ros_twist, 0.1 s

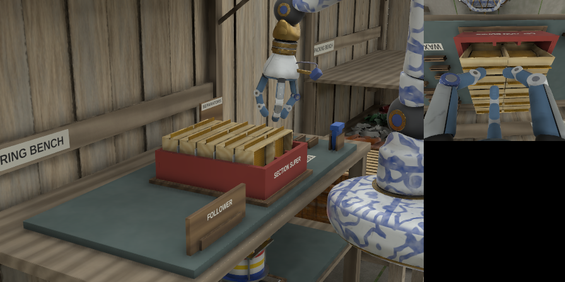R 375 56 1053, 11 4 -99, 51 86 9, 34, tips 0 -25 147, 21 13 146, -22 12 147. Base. Camera -204 1318 1373, 50 -82 -27, -86 -51 -1

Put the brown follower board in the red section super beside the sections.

twist: {linear: {x: 0.003, y: -0.010, z: -0.019}, angular: {x: 0.06, y: 0.10, z: 0.00}}
gripper: {position: 0.034}
thumb: {thumb_x: 0.000, thumb_y: 0.000, thumb_z: 0.000}
index: {index_x: 0.000, index_y: 0.000, index_z: 0.000}
middle: {middle_x: 0.000, middle_y: 0.000, middle_z: 0.000}
cmd_vel: {linear: {x: 0.000, y: 0.000}, angular: {z: 0.00}}
